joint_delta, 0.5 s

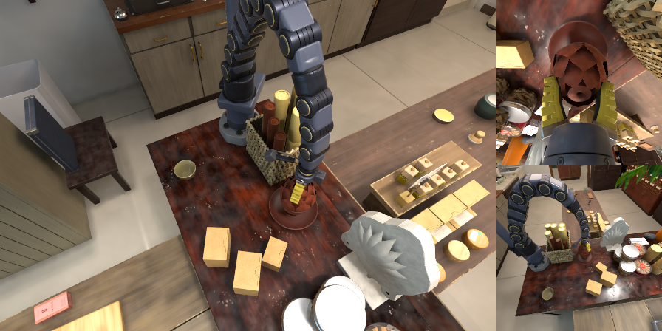R joints 43 12 5 28 -15 11 -27, 261 -273 1061, 0 0 -100, 18 98 0, 56. Camera 226 -633 1666, -17 53 -83, 96 29 0

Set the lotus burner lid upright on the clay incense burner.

R500500500499500501499513
